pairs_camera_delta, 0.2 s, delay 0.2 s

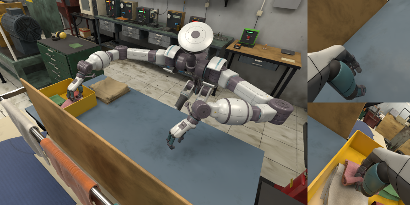R -585 -25 1224, -9 82 56, -60 40 -69, 8, tips 18 46 152, 30 74 154, 6 75 154. L 128 233 935, -5 79 61, 84 -30 46, 39, tips 22 -28 153, 30 -88 155, 5 -88 155. Base. Camera 825, 5 -79 -61

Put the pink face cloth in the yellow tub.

R: position x=+4 y=-3 z=+2 rotation rx=+0.0 ry=+0.1 rz=+0.0 grip=+15 thumb thumb_x=+4 thumb_y=-9 thumb_z=+1 index index_x=+0 index_y=+5 index_z=+0 middle middle_x=+0 middle_y=+5 middle_z=+0 | L: position x=+0 y=+0 z=+0 thumb thumb_x=-1 thumb_y=-1 thumb_z=+0 | base forward=+0 left=+0 turn_left=+0.0
